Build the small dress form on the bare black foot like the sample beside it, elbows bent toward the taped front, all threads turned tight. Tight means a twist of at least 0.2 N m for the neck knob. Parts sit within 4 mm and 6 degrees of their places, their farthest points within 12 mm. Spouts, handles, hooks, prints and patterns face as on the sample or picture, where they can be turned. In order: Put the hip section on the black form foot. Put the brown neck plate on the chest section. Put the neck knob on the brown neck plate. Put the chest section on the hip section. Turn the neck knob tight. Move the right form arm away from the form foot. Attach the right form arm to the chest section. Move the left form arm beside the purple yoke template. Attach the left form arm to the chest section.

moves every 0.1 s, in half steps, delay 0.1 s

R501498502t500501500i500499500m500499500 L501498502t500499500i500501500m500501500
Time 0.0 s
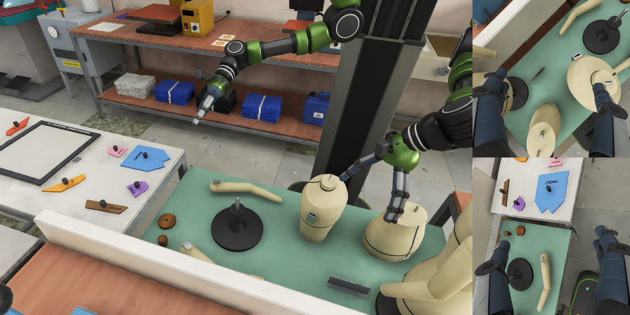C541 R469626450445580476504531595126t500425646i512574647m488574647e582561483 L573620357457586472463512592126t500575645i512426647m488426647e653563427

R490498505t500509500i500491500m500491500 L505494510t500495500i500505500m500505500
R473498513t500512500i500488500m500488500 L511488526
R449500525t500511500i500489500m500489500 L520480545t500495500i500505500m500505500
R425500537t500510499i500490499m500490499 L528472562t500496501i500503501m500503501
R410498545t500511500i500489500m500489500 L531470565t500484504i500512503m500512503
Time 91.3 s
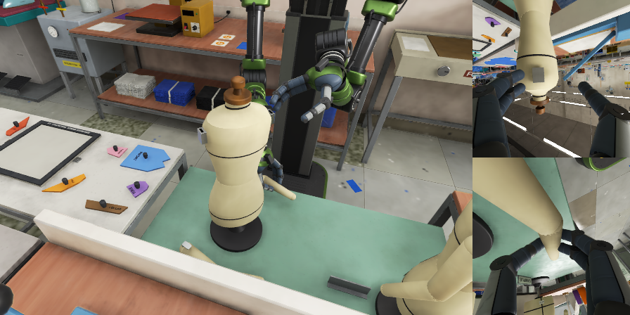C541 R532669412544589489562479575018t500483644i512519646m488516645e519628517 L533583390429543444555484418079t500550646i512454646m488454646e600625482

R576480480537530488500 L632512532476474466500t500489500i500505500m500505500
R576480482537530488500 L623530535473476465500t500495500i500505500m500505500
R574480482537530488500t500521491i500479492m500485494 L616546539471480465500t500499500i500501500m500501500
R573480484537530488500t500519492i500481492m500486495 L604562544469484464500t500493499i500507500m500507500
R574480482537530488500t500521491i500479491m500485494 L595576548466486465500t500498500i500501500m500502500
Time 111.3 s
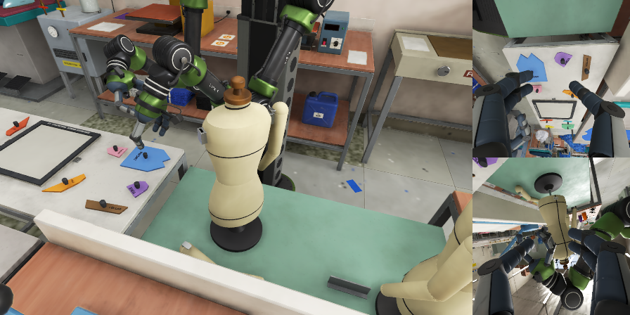C541 R431609435568543441569488571052t500465645i512534646m488534646e453631533 L441616403478596515452503412055t500537645i512464646m488464646e513618450

L526598432470500458500
L526600430470502458500
L527598429468502458500
L531594428468504460500
L533586428468506460500
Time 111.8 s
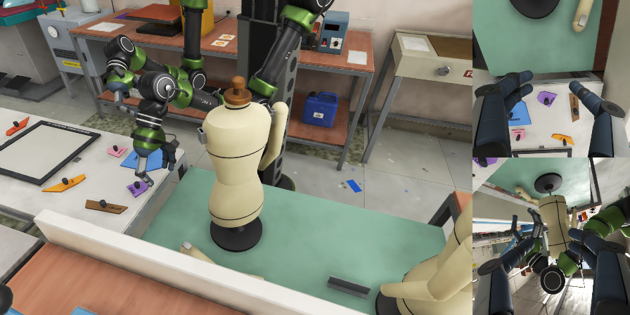C541 R431609435568543441569488571052t500465645i512534646m488534646e453631533 L446636388508600495453499412055t500537645i512464646m488464646e513618452

L537578427470508460500
L540570426472508459500
L544562425472508459500
L548556426473510457500
L551556429475512457500
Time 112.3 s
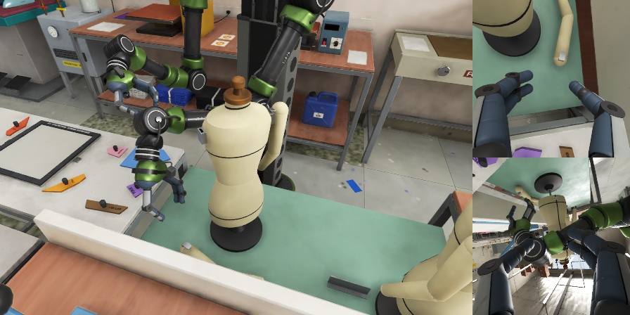C541 R431609435568543441569488571052t500465645i512534646m488534646e453631533 L454652372536590474448496415055t500537645i512464646m488464646e513618452

L552560434477514458500
L545562446483512464500
L536558462487510473500
L523540479492506483500
hold
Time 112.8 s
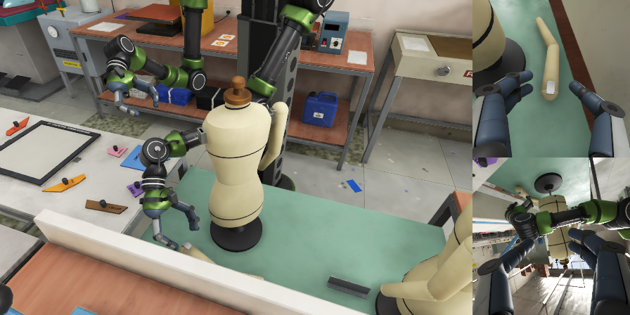C541 R431609435568543441569488571052t500465645i512534646m488534646e453631533 L464664359556572458440500420055t500537645i512464646m488464646e512616449

hold
hold
hold
L505512497
L510528493
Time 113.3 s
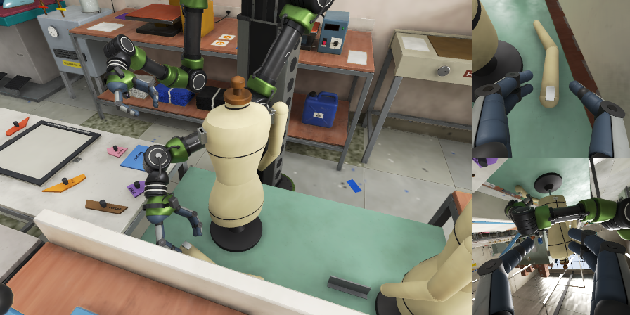C541 R431609435568543441569488571052t500465645i512534646m488534646e453631533 L465667358558569456439500421055t500537645i512464646m488464646e512616449

L518548488499500502500
L521558485
L520556487
L518546488
L512528493
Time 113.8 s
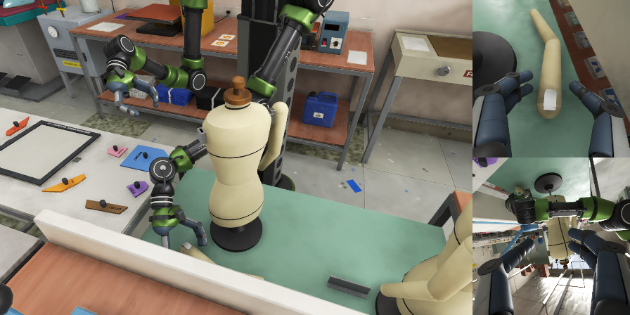C541 R431609435568543441569488571052t500465645i512534646m488534646e453631533 L468677355557569456439500421055t500537645i512464646m488464646e512616447

hold
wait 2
Lt500496500i500504500m500504500
Lt500488500i500512500m500512500
Lt500488500
Lt500488500i500512500m500511500
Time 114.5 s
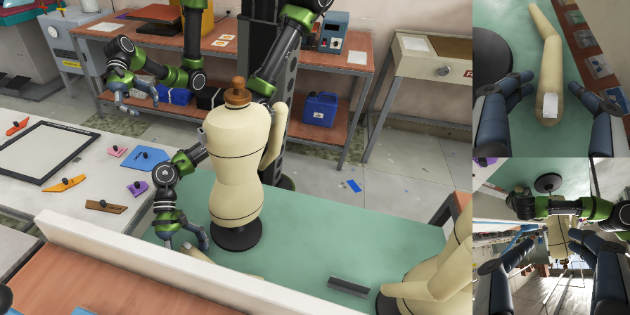C541 R431609435568543441569488571052t500465645i512534646m488534646e453631533 L469680354557569456439500421049t500533645i512467646m488467646e512615446

Lt500499500i500501500m500500501
Lt500490497i500507499m500506499
Lt500478491i500516495m500516495
Lt500467484i500526490m500526490
Li500526490m500526490
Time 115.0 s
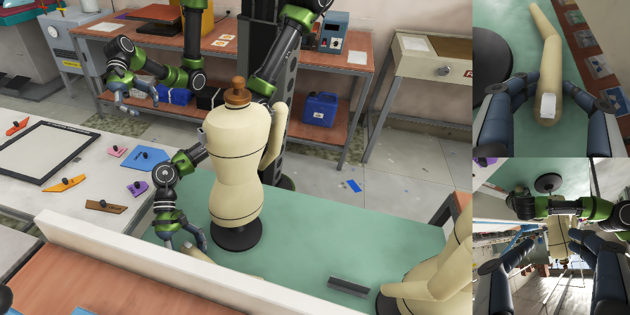C541 R431609435568543441569488571052t500465645i512534646m488534646e453631533 L469680354557569456439500421030t500523645i512476646m488475646e512615446

Lt500470485i500528489m500527489
L501498502
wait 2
R506506479 L499478504504498509500
R507512454 L495454505507494519500
R505512418 L488430507510490530500
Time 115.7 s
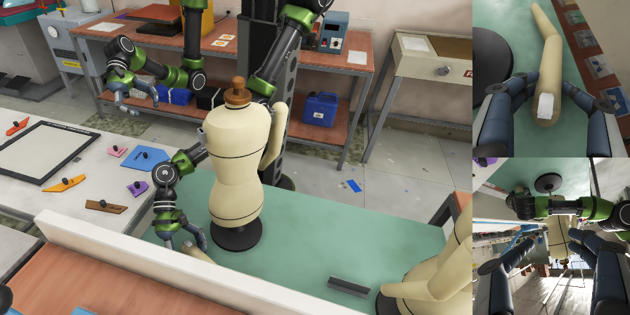C541 R431609435568543441569488571052t500465645i512534646m488534646e453631533 L469679354557570456439500420028t500521644i512476646m488476646e512615446

R495506393500500500500 L478418510514486537500
R481490376 L470410516515484542500
R468476372 L465408519515484544500
R461470374 L462408523515484544500
R463476381 L462410524515484544500
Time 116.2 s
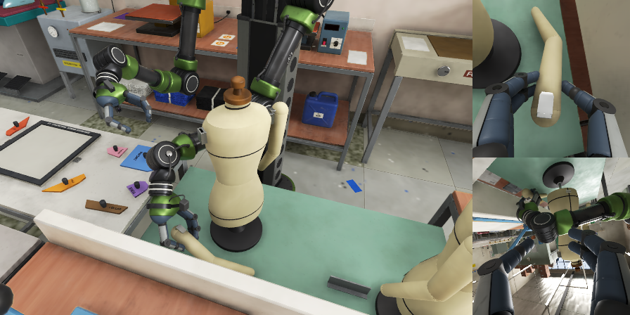C541 R428609414569543441569487572052t500465645i512534646m488534646e445628519 L464664357540586468448493415028t500521644i512476646m488476646e516618448

R482490401 L461410528516482544500
R504504426 L462412531516482544500
R514508458 L462412533515482544500
R513506483 L463412535515482542500
L462412537515482542500
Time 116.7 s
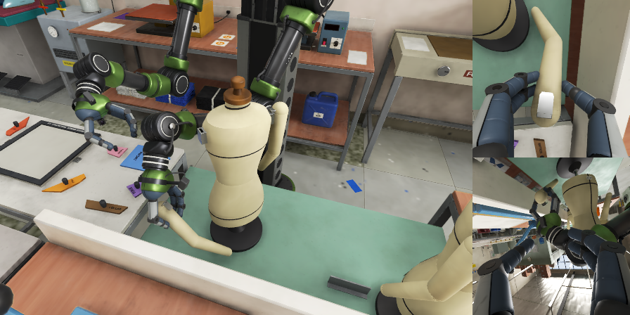C541 R425608394569543441569487572052t500465645i512534646m488534646e439622505 L455646363514597481462488408028t500521644i512476646m488476646e516617446

L462412539517480542500
L462414539517480542500t500471486i500529488m500527489
L464414540517480542500
L466416540517482542500
L468416541517482542500
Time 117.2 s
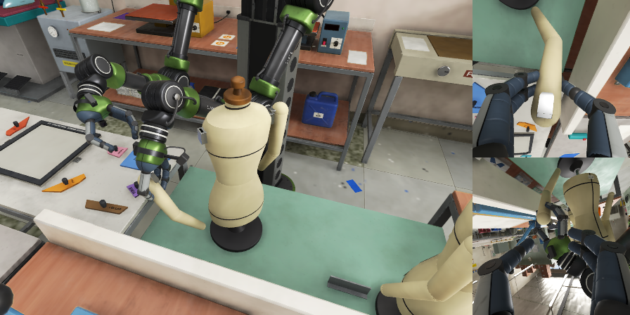C541 R426608394569543441569487571052t500465645i512534646m488534646e439622505 L446628371486599493479490403028t500521644i512476646m488476646e514616444

L468414541517482542500
L468412541519482543500
L467408543520482541500
L469408543520482539500
L472416540515484534500
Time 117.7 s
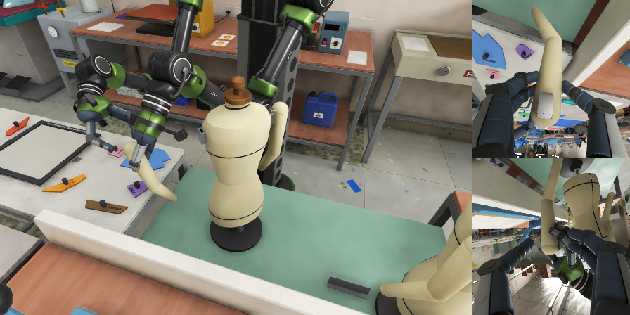C541 R426608394569543441569487571052t500465645i512534646m488534646e439622505 L439611379457590501494498400028t500521644i512476646m488476646e513614443

L478432533512488524500
L485456523508494515500
L494478513504498507500
L499492504
hold
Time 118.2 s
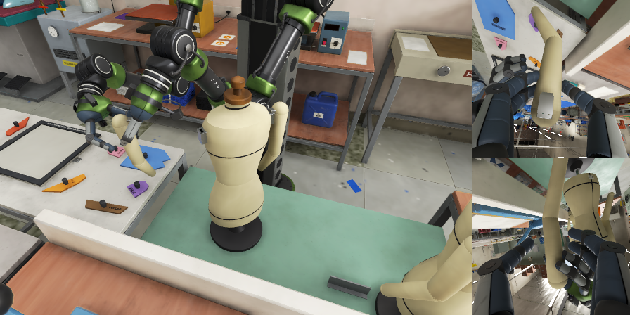C541 R426608394569543441569487571052t500465645i512534646m488534646e439622505 L434598385443582504501506400028t500521644i512476646m488476646e511612442

Lt500472487
hold
R510504495498500501500
R524514482495500503500
R539522472493498504500
R545526465
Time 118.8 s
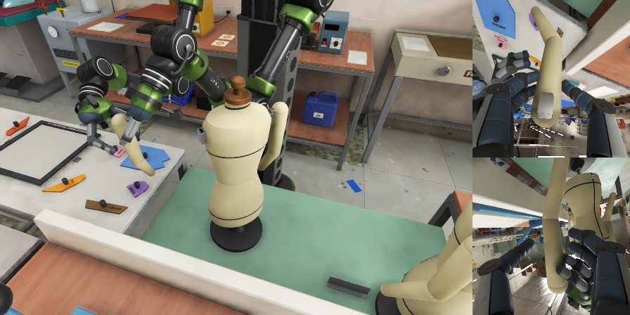C541 R428609392568542440569489571052t500465645i512534646m488534646e440622505 L434598385442582504501506400028t500521644i512476646m488476646e511613442

R539520472
R526512482498500501500
hold
hold
hold
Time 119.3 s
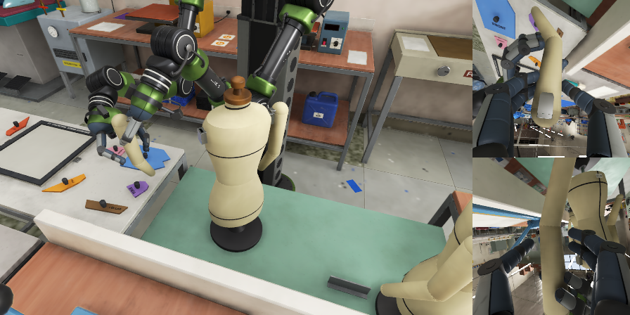C541 R434613387568542440569492572052t500465645i512534646m488534646e443622505 L434598385442582504501506400028t500521644i512476646m488476646e511613442

Rt500503500i500496500m500496500
Rt500511500i500488500m500488500
hold
Rt500511500i500488500m500488500
Rt500507500i500497500m500494500
Rt500508498i500494498m500494498
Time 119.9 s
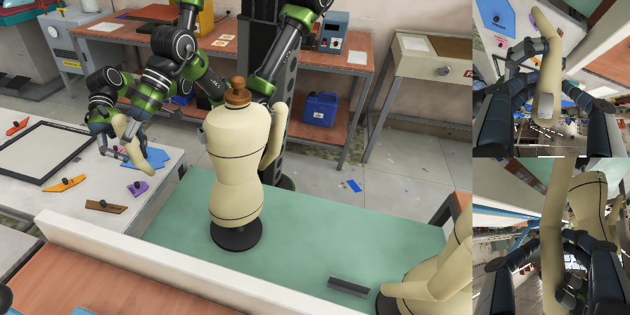C541 R433613387568542440569492572031t500475645i512523646m488523646e443622505 L434598385442582504501506400028t500521644i512476646m488476646e511613442

Rt500520492i500484494m500485494
Rt500531484i500475489m500475489
hold
Rt500531484i500474489m500474489
Rt500530485i500474490 Lt500472488i500529487
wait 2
L504498501t500485495i500516495m500514496
L504496501t500499500i500500501m500500501
Lt500501500i500498500m500498500
Lt500502500i500497500m500498500
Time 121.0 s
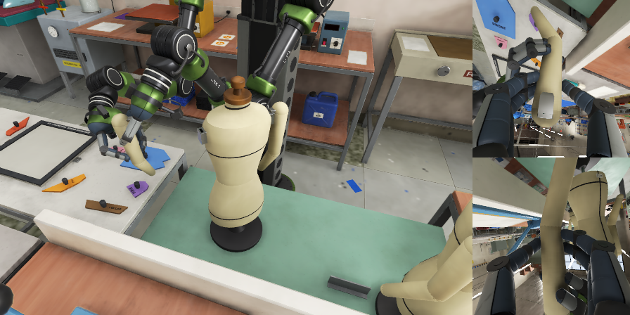C541 R433613387568542440569491572026t500479644i512521646m488521646e443622505 L434598385442582504501506400030t500522644i512475646m488475647e511613442

Lt500503499i500497499m500497499
Lt500509500i500493499m500493499
Lt500512501i500491500m500490500
Li500493500m500491500
Lt500506501m500496500
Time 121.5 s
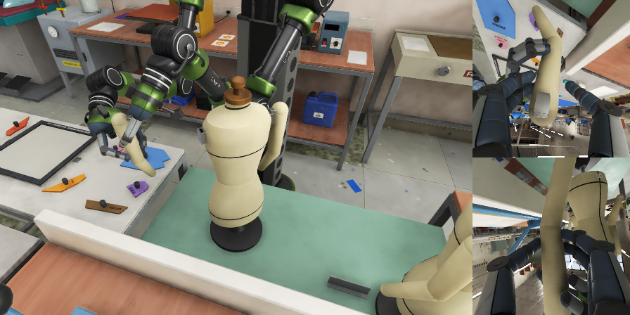C541 R433613387568542440569492572026t500479644i512521646m488521646e443622505 L434598385442582504501506400049t500532645i512466646m488466646e511612442

hold
L510488503496500501500m500501500
L522470502489500501500t500501500
L543444504479498502500
L561420505470498504500
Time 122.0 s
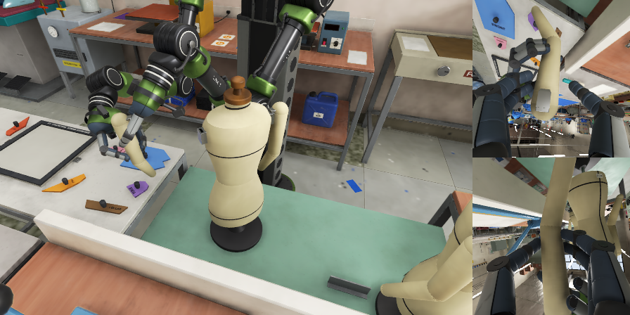C541 R433613387568542440569492572026t500479644i512521646m488521646e443622505 L436595385442581502501503400055t500536645i512464646m488464646e511613442

L576402509463496504500
L587392510462494504500
R510494495500498500500 L591390509462492502500
R528486481499492502500 L593392504465490500500
R553476461498482506500 L592394491466488501500
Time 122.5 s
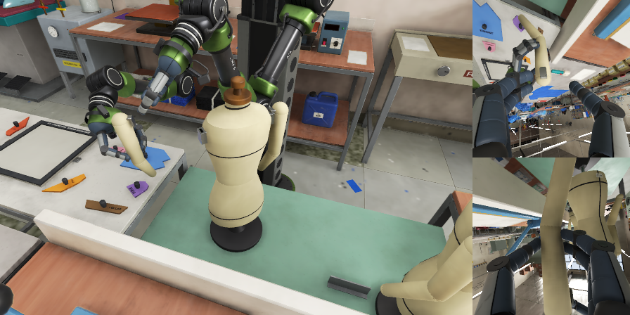C541 R434613387568542440568492572026t500479644i512521646m488521646e443622505 L452575386440577479505478403055t500537645i512464646m488464646e512613441

R579466441499472510500 L593400474470484502500
R598458428498464514500 L590408453474478503500
R608452421498460514500 L586420431480474505500
R611452424498460516500 L583442413488472507500
R614456429498460514500 L584466401495470509500
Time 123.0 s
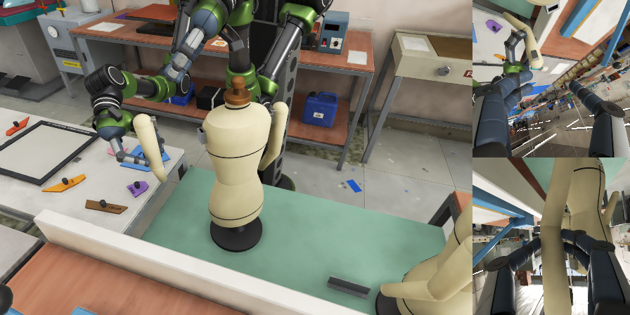C541 R451606374577547456551497586026t500479644i512521646m488521646e443615491 L470556377443570457519460410055t500537645i512464646m488464646e511608433

R606468449497468512500 L589496401502470513500
R592484476498478508500 L593522406508470517500
R565496498 L595548415512470518500
R536500506499496502500 L594564425513474518500
L591578435514476516500
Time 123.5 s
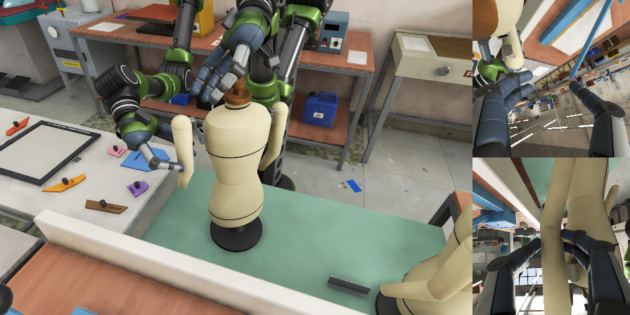C541 R470602366580552470535501594026t500479644i512521646m488521646e448606478 L488558356446567448541466415055t500537645i512464646m488464646e522607425

L590586440516478517500
L587594442516480517500
R499498504 L587596444517482520500
L586598446515482519500
L583600449515484519500
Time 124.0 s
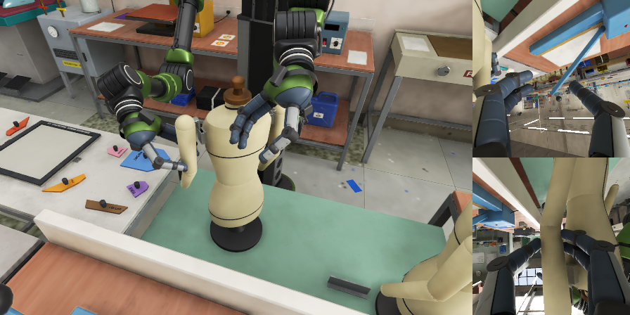C541 R471602366580552470535501594026t500479644i512521646m488521646e449606478 L507576343445566448556482419055t500537645i512464646m488464646e538615429

L581602450514486516500
L576602451513488514500
L566592457511490513500
L554576465507492510500
L537552479507494506500
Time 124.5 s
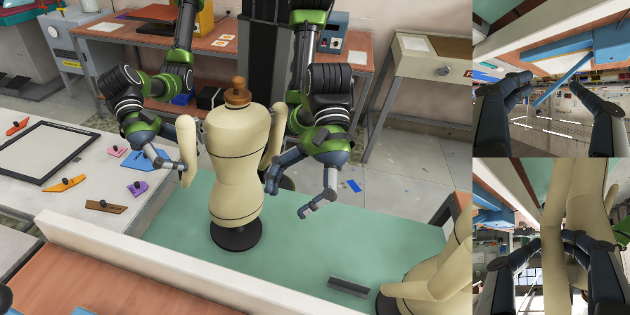C541 R471602366580552470535501594026t500479644i512521646m488521646e448606478 L523597332443565450564497423055t500537645i512464646m488464646e548621436

L519528491
hold
hold
hold
hold
hold
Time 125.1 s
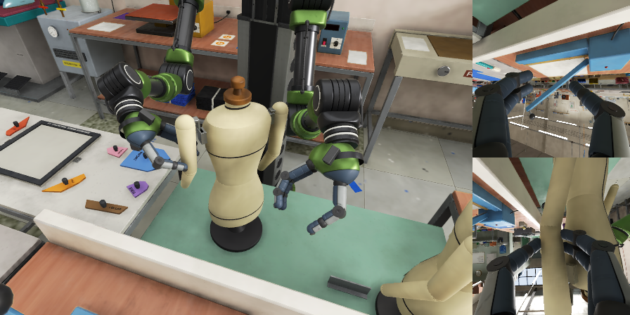C541 R471602366580552470535501594026t500479644i512521646m488521646e448606478 L526602330443565450566500425055t500537645i512464646m488464646e551622437

Rt500529486m500473488
R499496504 L499496504
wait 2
R500500506 L499496504
R504502507
R507504510498500499500
R507506510
R504510507
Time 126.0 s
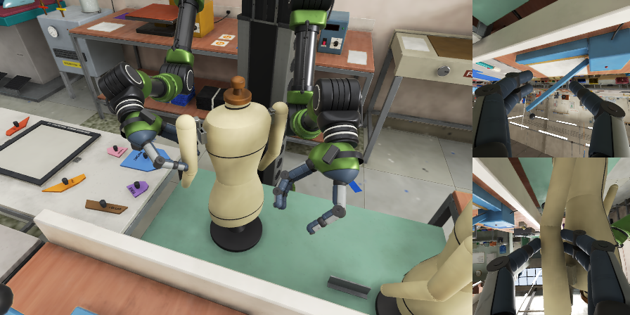C541 R472602367580552470535501594026t500478644i512521646m488521646e449606479 L526602330443565450566500425055t500537645i512464646m488464646e551622437

R503512505
R501512502
R499514502
R499514504
R499514504
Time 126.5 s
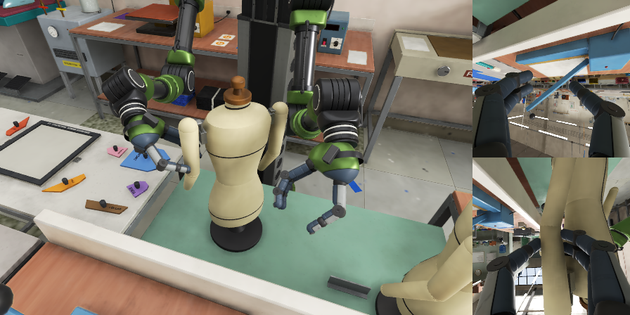C541 R472605367580551470535502594026t500478644i512521646m488521646e449608480 L526602330443565450566500425055t500537645i512464646m488464646e550622437

R499512504
R499512504
R501512504501500498500
R505510505504500495500
R507508506505500489500
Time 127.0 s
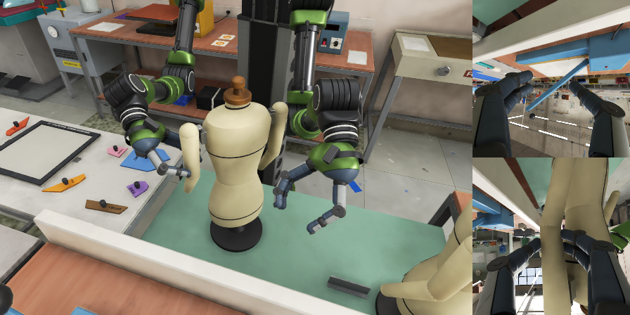C541 R472608368580551469535501594026t500478644i512521646m488521646e449609481 L526602330443565450566500425055t500537645i512464646m488464646e550622437

R507504506
hold
hold
hold
R499500504t500518493i500484494m500483494
R499502504t500503499i500497499m500497499
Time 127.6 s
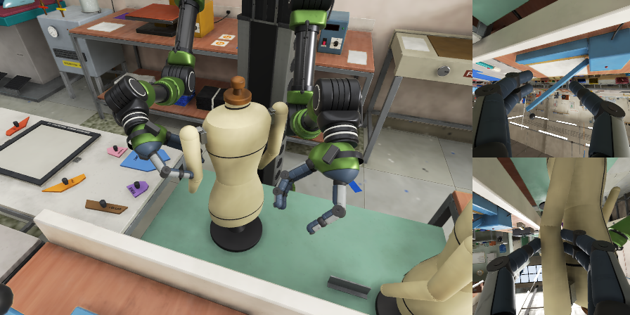C541 R473609368583548471535497594026t500478644i512521646m488521646e449609482 L526602330443565450566500425055t500537645i512464646m488464646e550622437

Rt500499500i500501500m500501500
R497500503t500498500i500503500m500503500
R485490508t500497500i500503500m500503500
R466478515t500494500i500507500m500507500
R442470527t500484501i500516500m500515500
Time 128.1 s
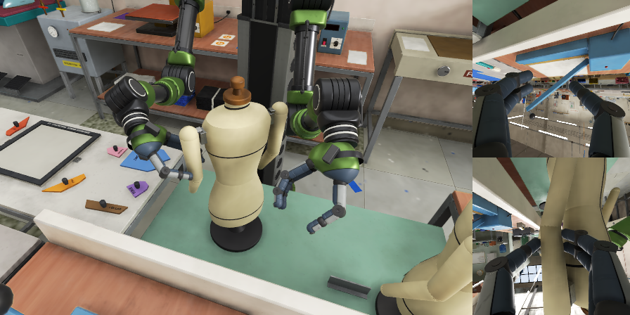C541 R473609368583548471535497594032t500475644i512524646m488524646e449609482 L526602330443565450566500425055t500537645i512464646m488464646e551622437

R423468538t500477501i500522500m500522500
R413474548t500476501i500524500m500524500
R412480552i500517500m500517500
R424486547
R441492539 L499498502
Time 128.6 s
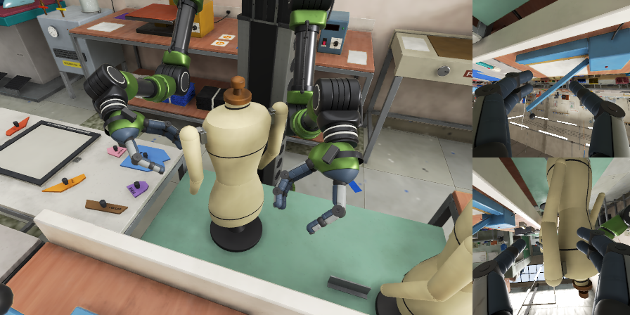C541 R458604375583548470535498594084t500449646i512549646m488550647e443610485 L526602330443565450566500425055t500537645i512464646m488464646e550622437

R464496525
hold
hold
hold
hold
